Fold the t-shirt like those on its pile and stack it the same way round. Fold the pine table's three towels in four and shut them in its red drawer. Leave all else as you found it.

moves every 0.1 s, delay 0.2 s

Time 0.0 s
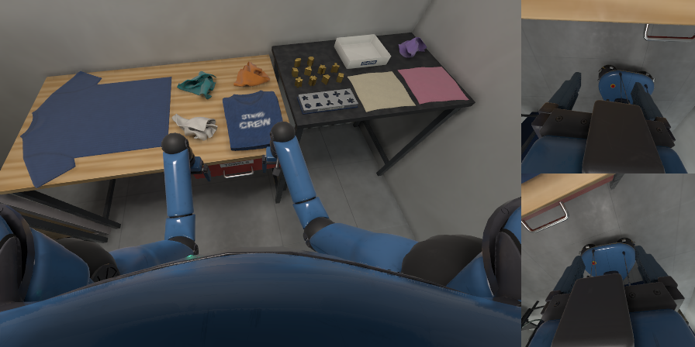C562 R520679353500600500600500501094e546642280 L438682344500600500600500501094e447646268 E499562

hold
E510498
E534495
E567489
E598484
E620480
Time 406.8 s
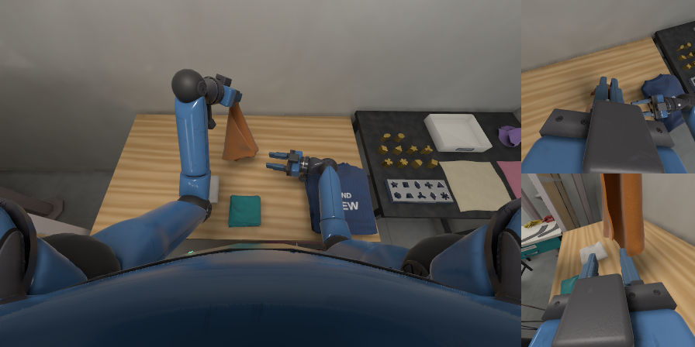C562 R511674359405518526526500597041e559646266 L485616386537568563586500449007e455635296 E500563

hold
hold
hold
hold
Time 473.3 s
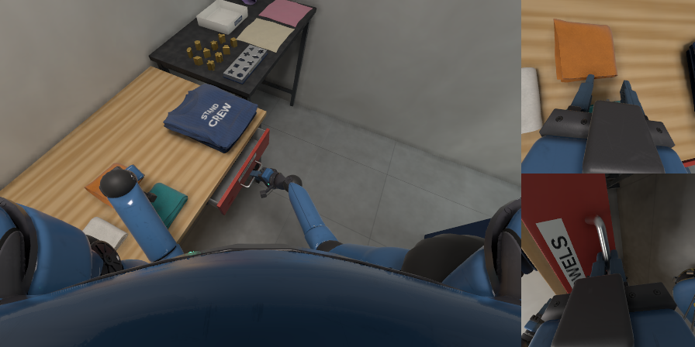C562 R495711361430554546548584475012e554646263 L387658331454577544567497574050e453647245 E500563

R507502498
R507502498
R507502498
R507502497
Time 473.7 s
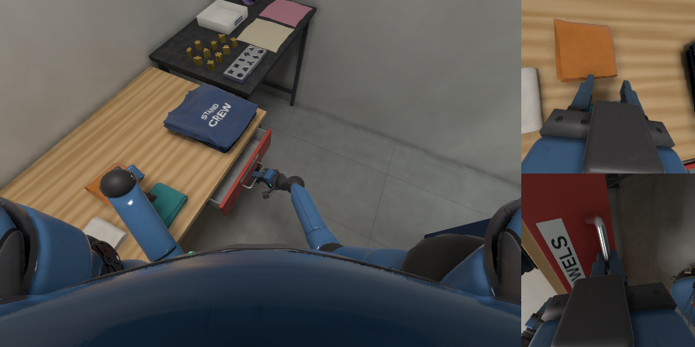C562 R497711360430554546548584475012e554647262 L387658331454577544567497574050e453647245 E500563

R507502497
R507502498
R507502498
R507502498
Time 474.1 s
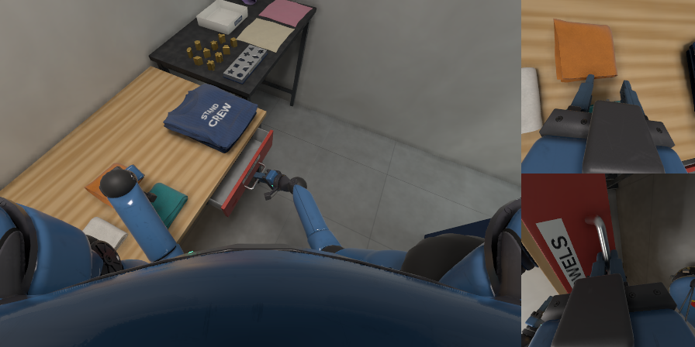C562 R499711359430554546548584475012e555647260 L387658331454577544567497574050e452647245 E500563

R507502498
R507502498
R508502498
R508502498
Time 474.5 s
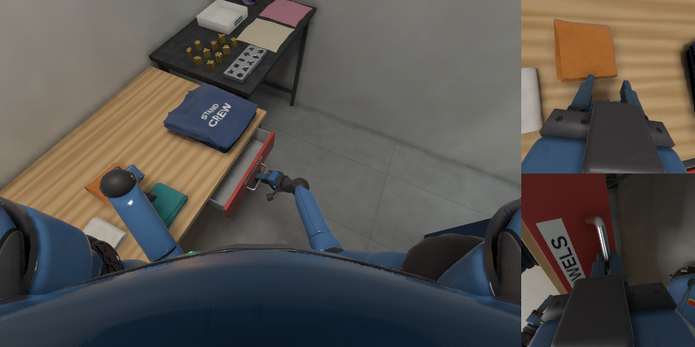C562 R501711357430554546548584475012e556647258 L387658331454577544567497574050e453647245 E500563

R507502498
R507502498
R507502498
R507502498
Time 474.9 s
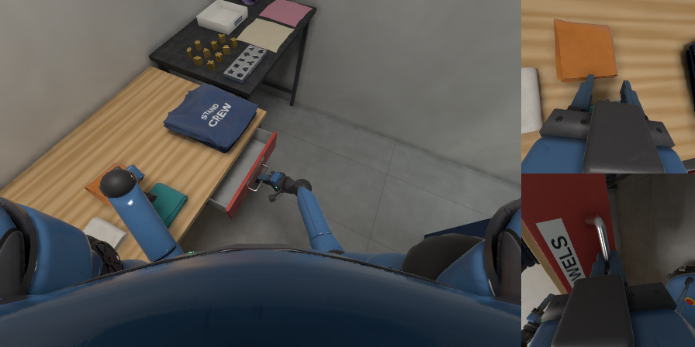C562 R503711356429554546548584475012e556647257 L387658331454577544567497574050e453647245 E500563

R507502498500501499500
R508502498
R508502498
R507501498
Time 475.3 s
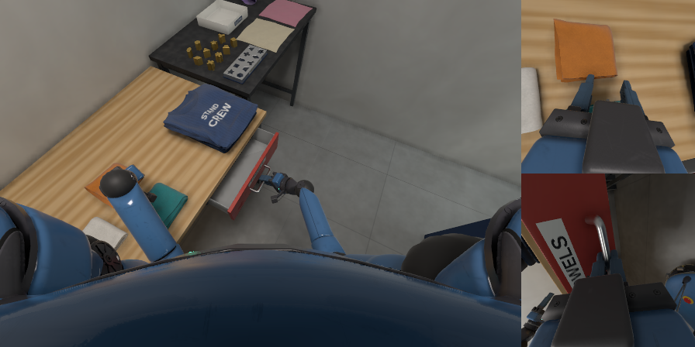C562 R505711355430554546548584475012e556647255 L387658331454577544567497574050e453647245 E500563

R507501498
R507501498500500499500
R507501498
R507501498
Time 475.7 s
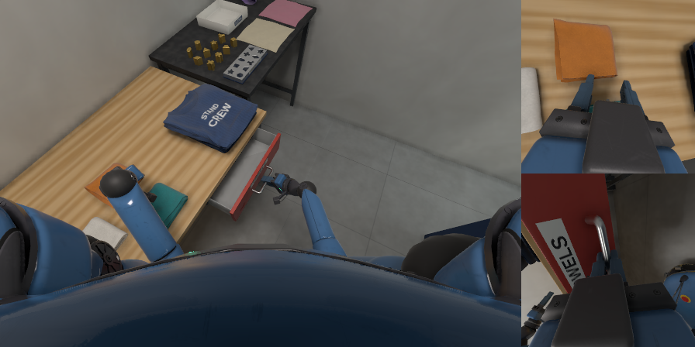C562 R508710354430555546549584475012e557647254 L387658331454577544567497574050e452647245 E500563

R507501498
R507501498
R507501498
R507501498
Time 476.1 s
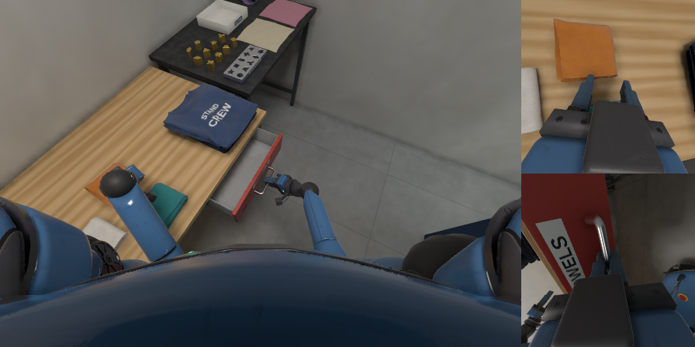C562 R510711353430555546549584475012e557648252 L387658331454577544567497574050e453647245 E500563

R507501498
R507501498
R507501499
R507501499
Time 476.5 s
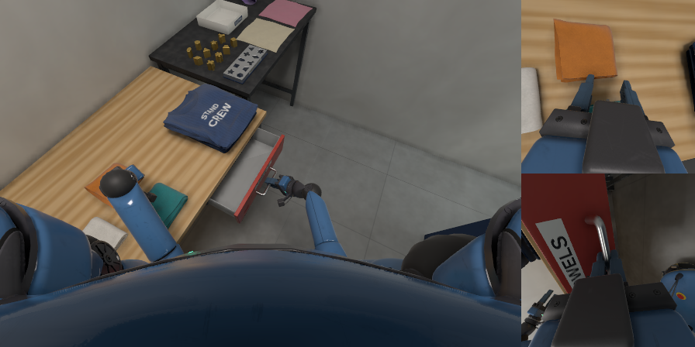C562 R512711351430555546549584475012e557648251 L387658331454577544567497574050e453647245 E500563

R508501498
R508501498
R507501499
R507501499
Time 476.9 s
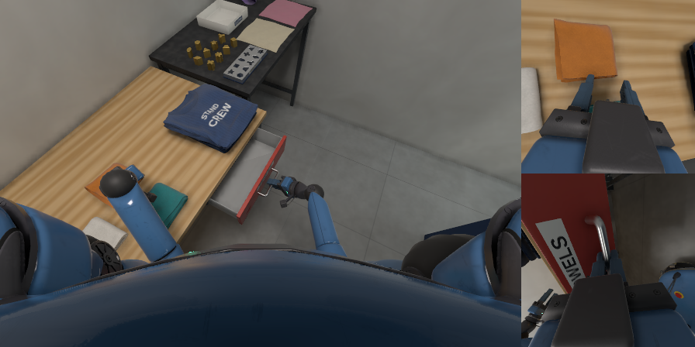C562 R515711350430555546549584475012e557648250 L387658331454577544567497574050e453647245 E500563

R507501499500501499500
R507501499
R508501499
R508501498
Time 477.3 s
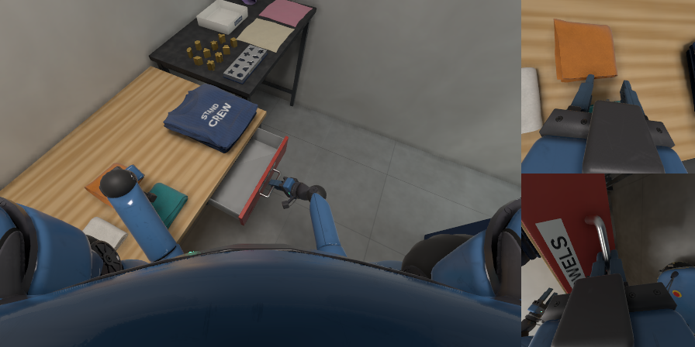C562 R517711349430555546549583475012e557648249 L387658331454577544567497574050e453647245 E500563

R507501499
R507501499
R508500499
R507500499
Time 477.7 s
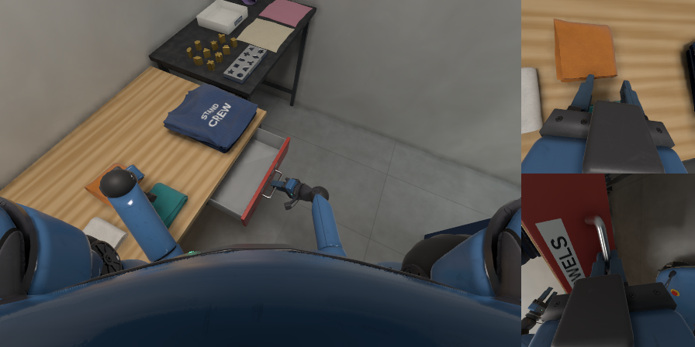C562 R519711348430555546549583474012e557648248 L387658331454577544567497574050e453647245 E500563

R507500499
R508500499
R508500499
R507500499
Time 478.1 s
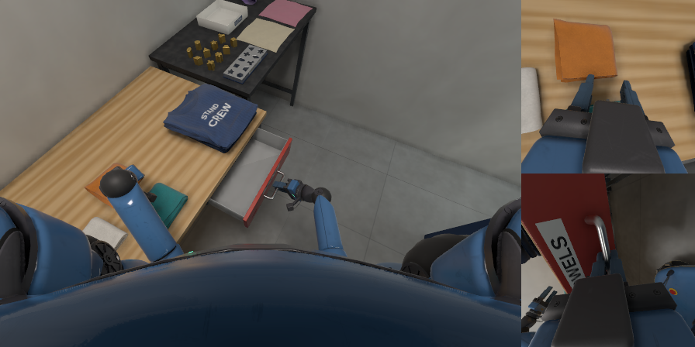C562 R521711347430555545549583474012e557648246 L387658331454577544567497574050e453647245 E500563

R507500499
R507500499
R508500499
R508500499
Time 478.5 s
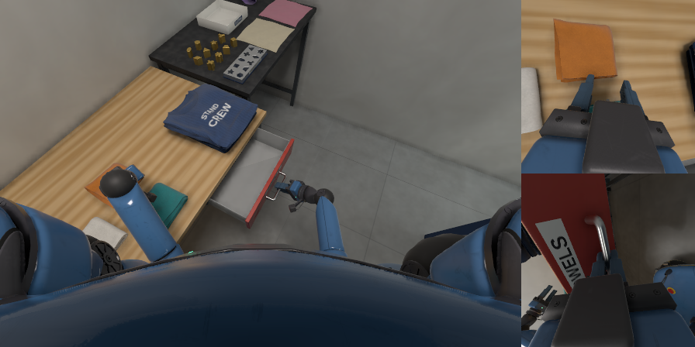C562 R524711345430555545549583474012e557647245 L387658331454577544567497574050e453647245 E500563

R507500499
R507500499
R507500499
R507500499
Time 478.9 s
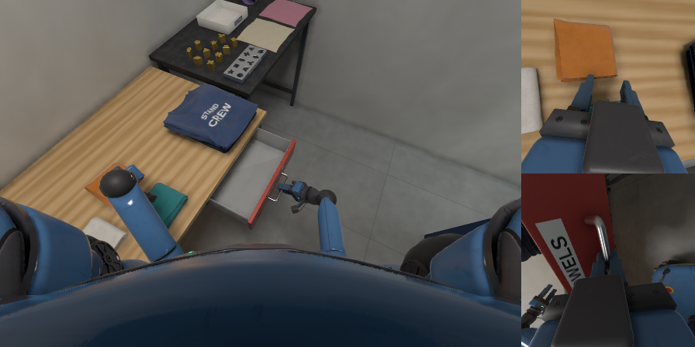C562 R526711344430555545549583474012e557647245 L387658331454577544567497574050e453647245 E500563

R508500499
R508500499
R507500499
R507500500
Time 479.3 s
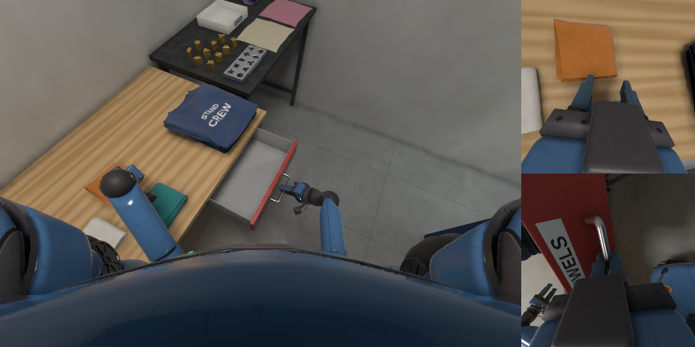C562 R528711343430555545549583474012e556647244 L387658331454577544567497574050e453647245 E500563

R507500499
R508500499
R508500499
R507500499
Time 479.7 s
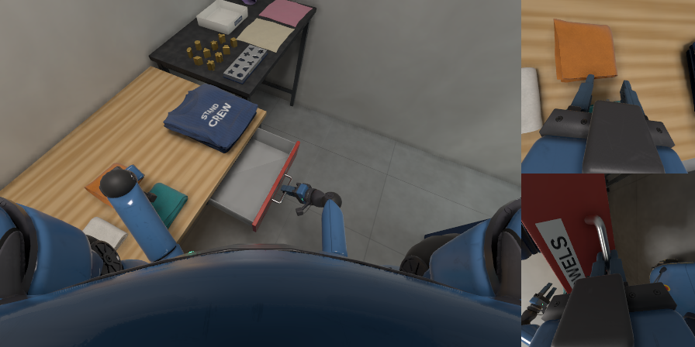C562 R530711342430555545549583474012e556647243 L387658331454577544567497574050e453647245 E500563

R507500500
R507500500
R508500499
R508500499
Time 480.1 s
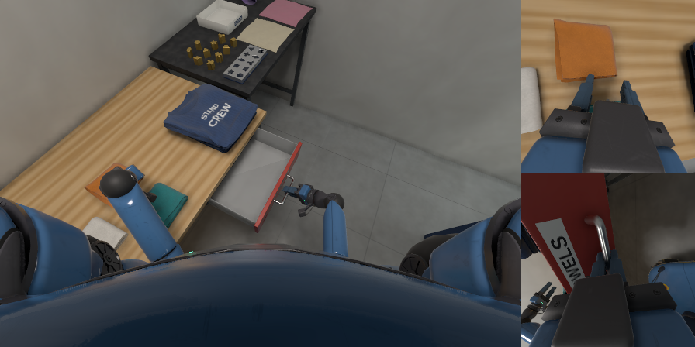C562 R532711341430555545549583474012e556647243 L387658331454577544567497574050e453647245 E500563

R508500500
R507500500
R508499500
R508499499
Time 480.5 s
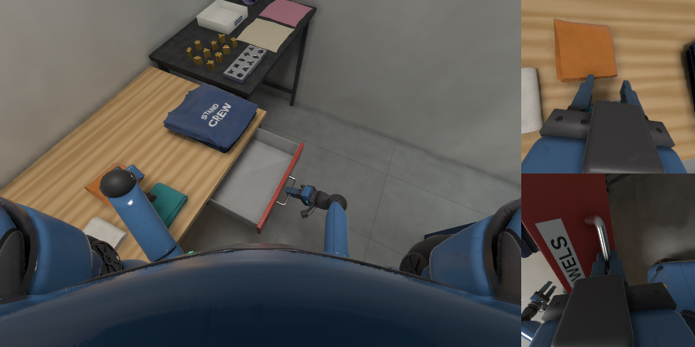C562 R534711340430555545549583474012e555647242 L387658331454577544567497574050e453647245 E500563

R508499500
R507499500
R507499500
R508499500
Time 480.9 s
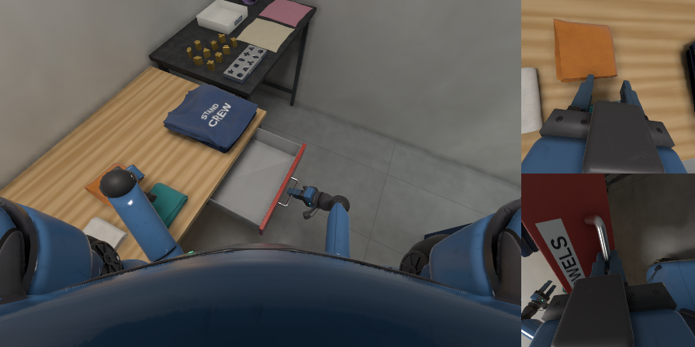C562 R537711338430555545549583474012e555647242 L387658331454577544567497574050e453647245 E500563

R508499500
R508499500
R508499500
R508499500
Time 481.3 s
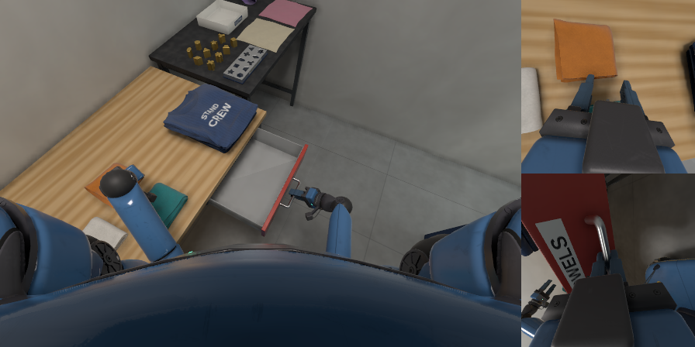C562 R539711337430555545549583474012e554647242 L387658331454577544567497574050e453647245 E500563

R508499500
R508499500
R508499500
R508499500
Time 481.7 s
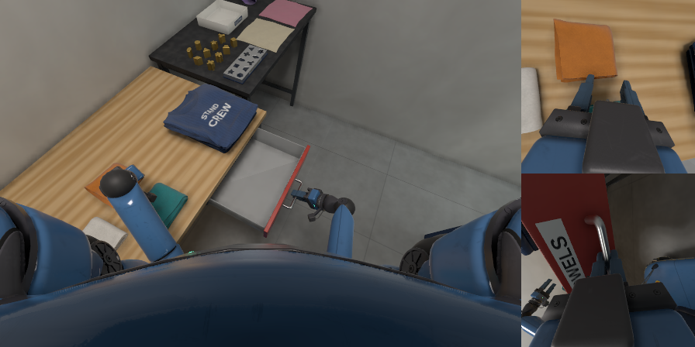C562 R541711336430555545549583474012e554647241 L387658331454577544567497574050e453647245 E500563

R508499500
R507499500
R508499500
R508499500
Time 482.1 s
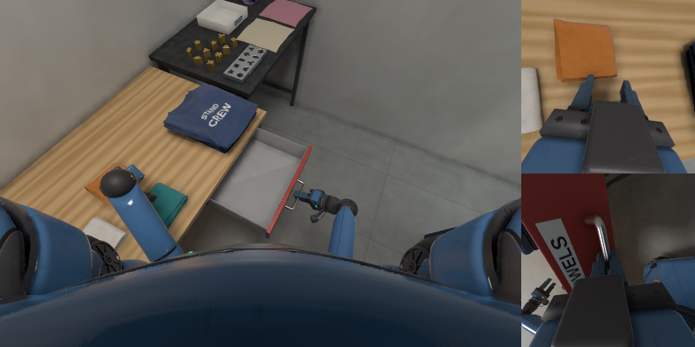C562 R543711335430555545549583474012e554647241 L387658331454577544567497574050e453647245 E500563

R508499500
R508499500
R508499500
R508499500
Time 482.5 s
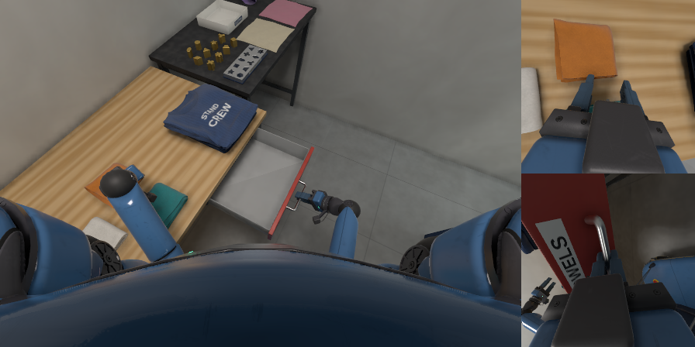C562 R545711334430555545549583474012e553647241 L387658331454577544567497574050e453647245 E500563

R508499500
R508499500
R508499500
R508499500
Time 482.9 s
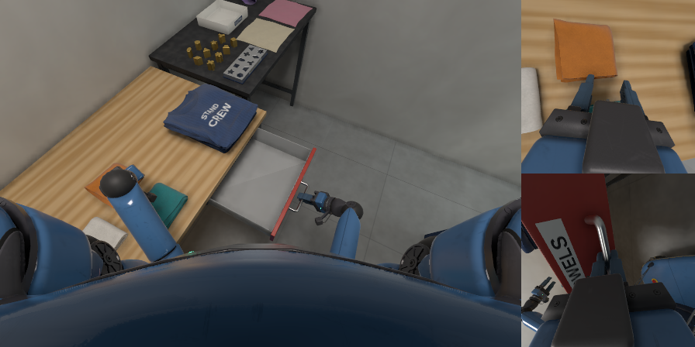C562 R548711333430555545549583474012e553647242 L387658331454577544567497574050e453647245 E500563

hold
R504499502
hold
hold
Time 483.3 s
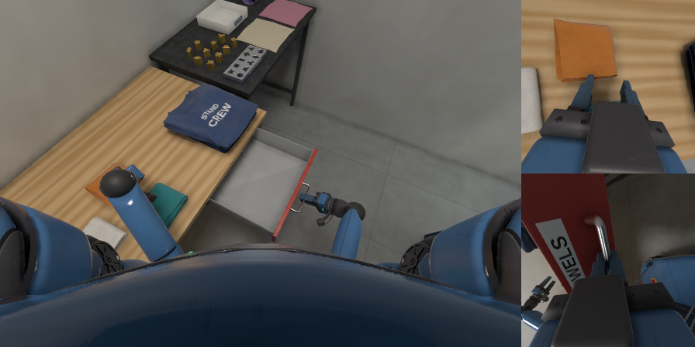C562 R549711332430555545549583474012e553647242 L387658331454577544567497574050e453647245 E500563

R504499502
R506499501
R507499501
R507499500
R508499500
R508499500
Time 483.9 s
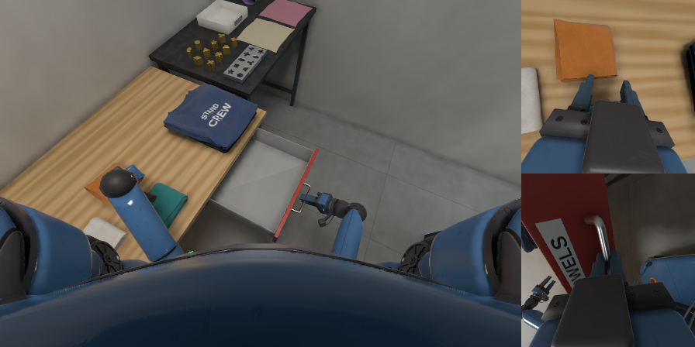C562 R551711331430555545549583474012e553647242 L387658331454577544567497574050e453647245 E500563

R508499500
R508499500
R508499500
R508499500
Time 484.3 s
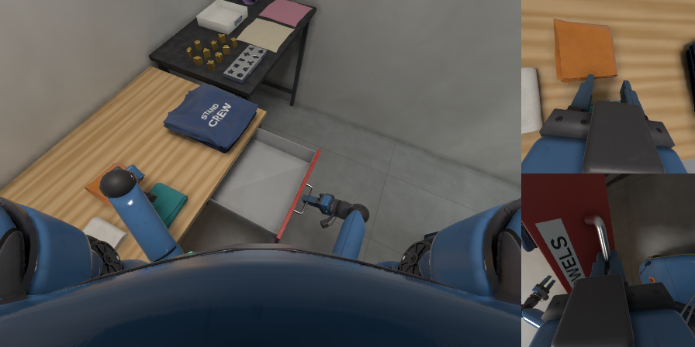C562 R553711330430555545549583474012e552647242 L387658331454577544567497574050e453647245 E500563

R508499500
R508499500
R508499500
R508499500
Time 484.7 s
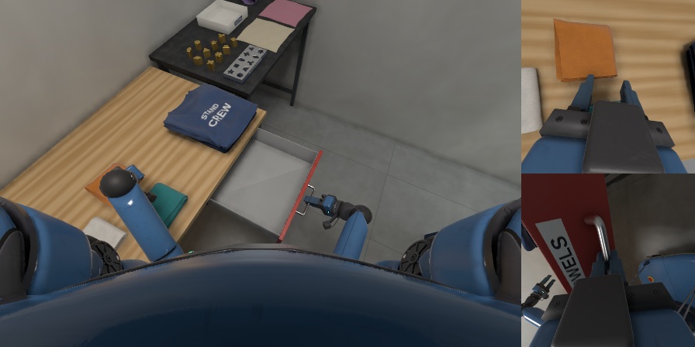C562 R555711329430555545549583474012e552647243 L387658331454577544567497574050e453647245 E500563

R508499500
R509499499
R509499499
R508499500
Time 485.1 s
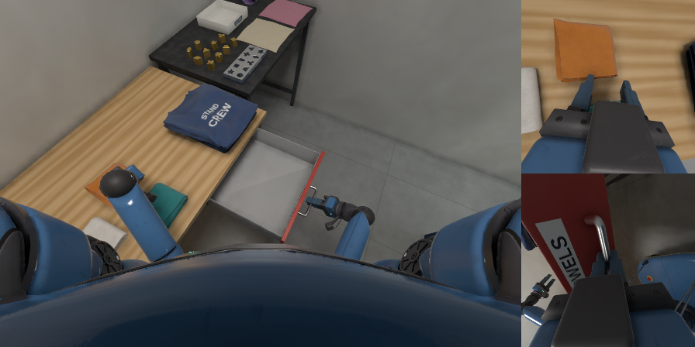C562 R557711328430555545549583474012e552647243 L387658331454577544567497574050e453647245 E500563

R508499500
R508499500
R508499500
R508499499
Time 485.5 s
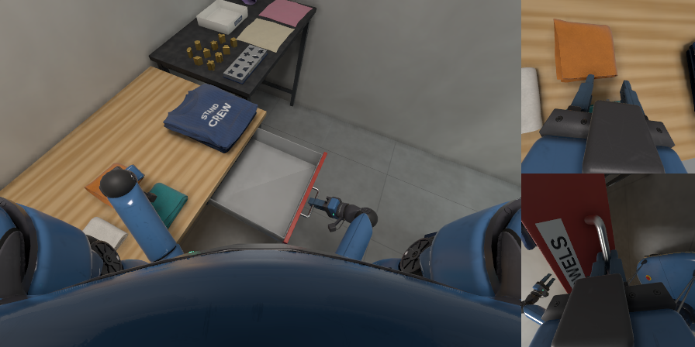C562 R559711327430555545549583474012e552647244 L387658331454577544567497574050e453647245 E500563

R508499499
R508499499
R508499499
R508499499
